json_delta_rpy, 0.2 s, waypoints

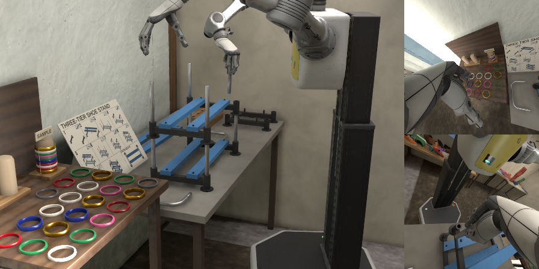R 376 -252 375, 3 -1 -100, -61 79 -3, 5, tips 16 38 134, 26 56 134, 7 63 135, -11 47 60. L 572 434 581, -14 -4 -99, -94 -31 14, 104, tips 9 10 133, 25 -112 135, 6 -113 135, -11 -113 131. Base. Camera 356 2009 809, 6 -95 -31, -100 -7 0

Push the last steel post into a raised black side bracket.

{"right": {"position": {"x": -24.0, "y": 28.0, "z": 2.5}, "rotation": {"roll": 0.0, "pitch": 0.6, "yaw": 8.0}, "grip": 0.00, "thumb": {"thumb_x": -5.0, "thumb_y": 14.9, "thumb_z": -5.0}, "index": {"index_x": -0.6, "index_y": -1.1, "index_z": 0.0}, "middle": {"middle_x": -0.8, "middle_y": -11.0, "middle_z": -5.0}, "ring": {"ring_x": 0.0, "ring_y": 0.1, "ring_z": 0.0}}, "left": {"position": {"x": -0.2, "y": 0.2, "z": 0.0}}}
